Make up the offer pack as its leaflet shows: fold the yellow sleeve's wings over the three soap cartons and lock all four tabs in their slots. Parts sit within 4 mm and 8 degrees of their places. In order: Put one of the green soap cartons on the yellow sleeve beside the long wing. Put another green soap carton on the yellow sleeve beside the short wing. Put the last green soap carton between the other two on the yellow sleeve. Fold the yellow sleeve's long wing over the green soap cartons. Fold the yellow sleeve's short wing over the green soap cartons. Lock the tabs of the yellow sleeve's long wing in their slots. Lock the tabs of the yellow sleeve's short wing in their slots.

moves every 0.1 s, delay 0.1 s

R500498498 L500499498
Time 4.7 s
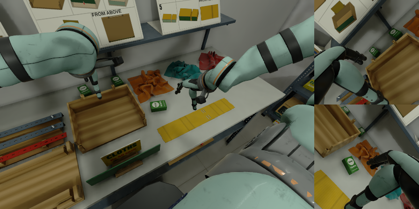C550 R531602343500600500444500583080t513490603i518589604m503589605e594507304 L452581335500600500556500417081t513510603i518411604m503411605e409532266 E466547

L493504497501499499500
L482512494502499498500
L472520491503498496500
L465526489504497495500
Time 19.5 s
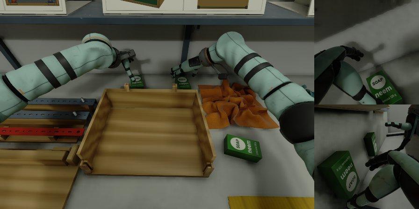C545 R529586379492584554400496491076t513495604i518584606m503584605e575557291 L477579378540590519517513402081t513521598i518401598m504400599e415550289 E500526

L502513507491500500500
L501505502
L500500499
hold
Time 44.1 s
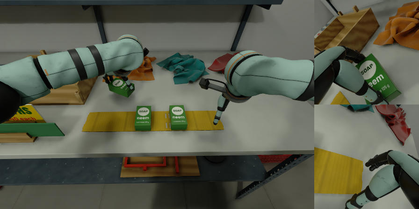C545 R551588327486598485553520582076t513494605i518583605m503583606e607533273 L466585362509598519589501454081t512512602i518415605m503414606e428540292 E500526

R507499498497516500500 L519490482500518499500t501479505i499517502
R505499498498513500500 L520491482500518499500
R503499498499509500500 L520493482499518500500
L520493482499517500500
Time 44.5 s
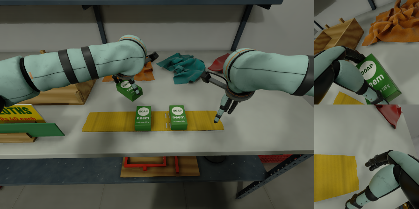C545 R554588327482597484571524566076t513494605i518583605m503583606e606531274 L476581355514598515573500432081t512512602i518415605m503414606e423538291 E500526

L520494481500517499500
L520494482500518499500
L520495482499518500500
L520496481500518500500
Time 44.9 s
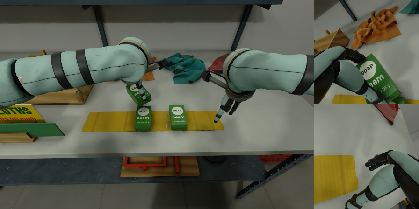C545 R554588326481597485573524563076t513494605i518583605m503583606e606530274 L485579347518598511552500415081t512512602i518415605m503414606e421539290 E500526

L520498481500518500500
L520500481500517499500
L520502482500517499500
L519504482499518499500
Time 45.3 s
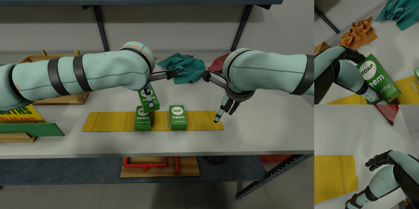C545 R554588326481597485573524563076t513494605i518583605m503583606e606530274 L494579339520598506528500404081t512512602i517415605m503414606e420541291 E500526

L516505484499516500500
L512506487500513500500
L508504491500508499500
hold
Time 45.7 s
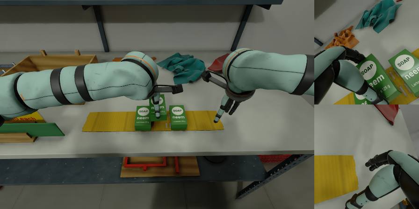C545 R554588326481597484573524564076t513494605i518583605m503583606e606530274 L501582332520598501504500400081t512512603i517415605m503414606e420545291 E500526

L500498498500501500500
Lt501481504i499518502
hold
hold
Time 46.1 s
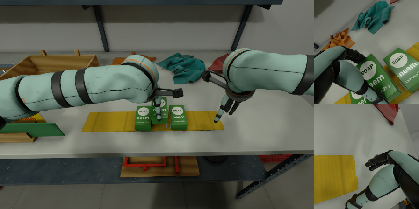C545 R554588326481597485573524564076t513494605i518583605m503583606e606530274 L502583331521598500501500400081t512512603i517416605m503414606e420546291 E500526

hold
L499498500
hold
hold
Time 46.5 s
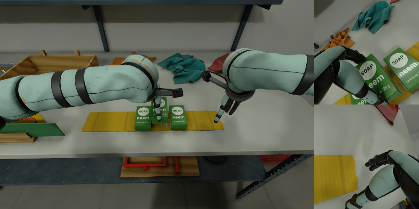C545 R554588326481597484573524564076t513494605i518583605m503583606e606530274 L502583331521598500501500400081t512512603i517416605m503414606e420546291 E500526

hold
L500500500499499502500
L501502500497499505500
R500498499 L501507500497500505500
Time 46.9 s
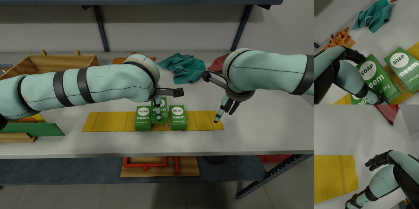C545 R554588326481597485573524564076t513494605i518583605m503583606e606530274 L502584332518598499502498400081t512512603i517416605m503414606e421546291 E500526

L501512500498500503500
L500516499
L499517498500500501500
L498512498
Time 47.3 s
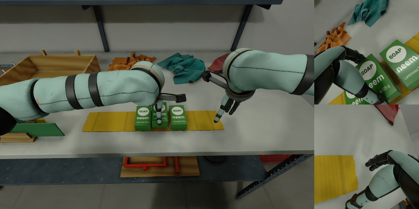C545 R554588327481597484573524564076t513494605i518583605m503583606e606530274 L502590332514599496502495400081t512512603i517416605m503414606e423548292 E500526

L497506499
L497501499
L498499499
hold
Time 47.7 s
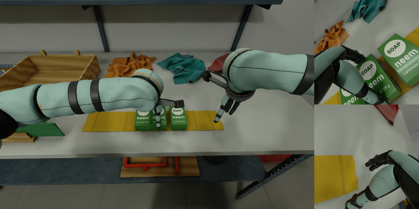C545 R554588327481597485573524564076t513494605i518583605m503583606e606530274 L502593332514599496502496400081t512512603i517416605m503414606e423550292 E500526

Lt500482504i500518502
Lt500486503i500514502
Lt500495501i500505501m500501500
L499496499t500501500i500499500m500499500
L500493498i499498500m500498500
L500489498t500501499i499498500m500497500
L499486499t500502498i500498499m500497499
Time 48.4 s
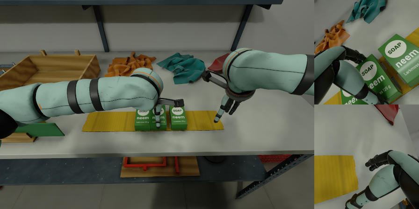C545 R554588326481597484573524564076t513494605i518583605m503583606e606530274 L502592332514599496502496400081t512514602i518414605m503413606e423550292 E500526

L497484499500499500500t500506497i500495498m500494497
L487487499499495500500t499509495i501488493m500489494
L474490499499490500500t500506497
L462493498498485500500t501502499
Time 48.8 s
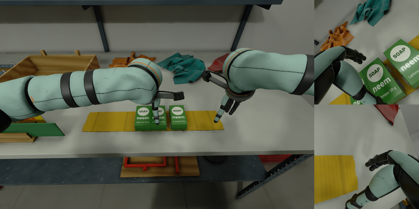C545 R554588327481597485573524564076t513494605i518583605m503583606e605530274 L499587332514599496505495400081t512519599i517408602m503407603e421546291 E500526

L455495497497483500500t501499500
L453497496496482501500i500499500m500499499
L453499494495482501500
L454500493494482501500
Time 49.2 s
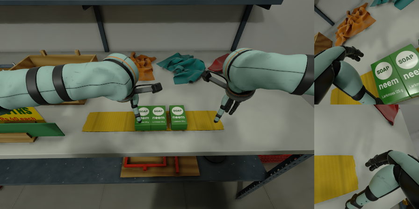C545 R554588327481597484573524564076t513494605i518583605m503583606e606530274 L481585331515599496529491405081t513520598i518401598m503401600e410541287 E500526

L454502492494482501500
L455502492494482501500
L455502492494482501500
L456503491493482500500
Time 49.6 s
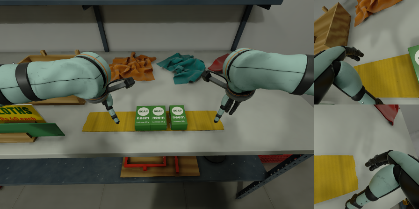C545 R554588327481597484573524564076t513494605i518583605m503583606e606530274 L461586329516598492553484417081t513520598i518401598m503400599e399537280 E500526

L457503492493483501500
L464502494493486501500
L474500495495490501500
L486499497497495501500
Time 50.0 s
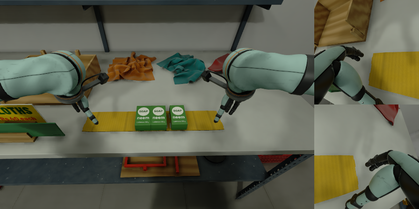C545 R554588327481597485573524564076t513494605i518583605m503583606e606531274 L444588326519597486572477434081t513520598i518401598m503400599e391534273 E500526

L495499498
L500499499
hold
hold
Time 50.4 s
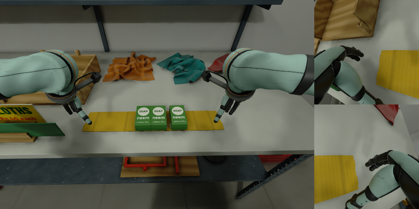C545 R554588327481597484573524564076t513494605i518583605m503583606e606531274 L440588325519597485575476438081t513520598i518401598m503400599e389534271 E500526

Lt500499501i499501501m500506501
Lt500496503i498505503m500528501
Lt500493504i496508504m501554483
Lt502492504i496509504m502553466
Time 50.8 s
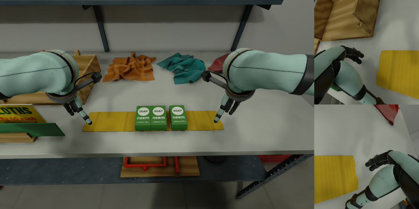C545 R554588327481597485573524564076t513494605i518583605m503583606e606531274 L440588325519597485575476438081t513518599i516403600m503419601e390534271 E500526

Lt500493503i497506503m501531468
Lm501511479
Lt499498501
Lm500501496
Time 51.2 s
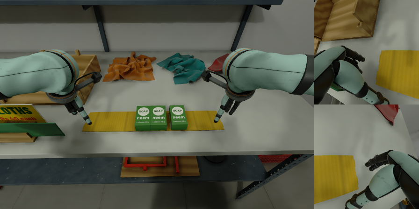C545 R554588327481597485573524564076t513494605i518583605m503583606e606531274 L440588325519597485575476438061t513510603i513410604m505463565e390534271 E500526

Lm500500498
Ri499501500m500495499
Rt500498499i498503499m500476494
Rt500496499i496504499m501459476
Rt500495499i496504499m502462464
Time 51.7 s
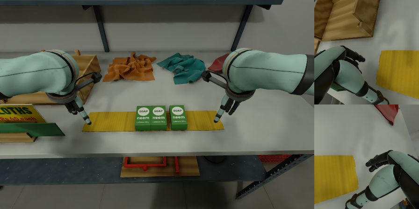C545 R554588327481597485573524564072t513494604i517585605m503574604e606531274 L440588325519597485575476438061t513510603i513411604m505463563e390534271 E500526

Ri497503499m502479468
hold
Rm500498493
Rm500500495
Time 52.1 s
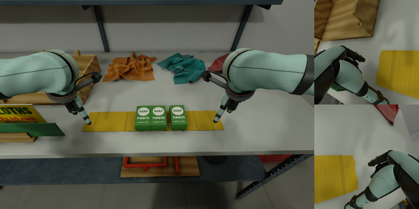C545 R554588327481597485573524564060t513490603i513589604m505537567e606531274 L440588325519597485575476438061t513510603i513411604m505463563e390534271 E500526

Rt500507501i500497501 Lt500498501i500502501
R500500499t500510499i500492501m500500498 L500499499500499500500t500493501i500508501
R501502498499500500500t500513494i500489497 L501501499t500490498i500511496
R501503498t500513488i500488491 L501502499t500488494i500511492
